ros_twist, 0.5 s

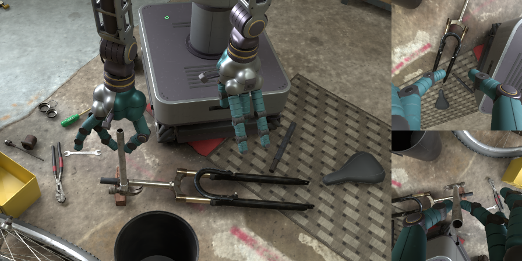R 535 -412 348, 13 -6 -99, -40 -92 0, 15, tips 0 -24 231, 37 124 232, 0 20 234, -37 125 232. L 501 -58 412, 0 0 -100, -98 -17 0, 60, tips 0 46 232, 37 -164 206, 0 -43 234, -37 -164 207. Camera 1372 -420 1402, -62 18 -76, 20 98 7

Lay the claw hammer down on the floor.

right_twist: {linear: {x: -0.143, y: -0.001, z: 0.001}, angular: {x: 0.01, y: 0.03, z: 0.27}}
right_gripper: {position: 0.001}
right_thumb: {thumb_x: 0.000, thumb_y: 0.000, thumb_z: 0.000}
right_index: {index_x: 0.000, index_y: 0.000, index_z: 0.000}
right_middle: {middle_x: 0.000, middle_y: 0.000, middle_z: 0.000}
right_ring: {ring_x: 0.000, ring_y: 0.000, ring_z: 0.000}
left_twist: {linear: {x: 0.000, y: 0.000, z: 0.000}, angular: {x: 0.00, y: 0.00, z: 0.00}}
left_gripper: {position: 0.060}
left_thumb: {thumb_x: 0.000, thumb_y: 0.000, thumb_z: 0.000}
left_index: {index_x: 0.000, index_y: 0.000, index_z: 0.000}
left_middle: {middle_x: 0.000, middle_y: 0.000, middle_z: 0.000}
left_ring: {ring_x: 0.000, ring_y: 0.000, ring_z: 0.000}
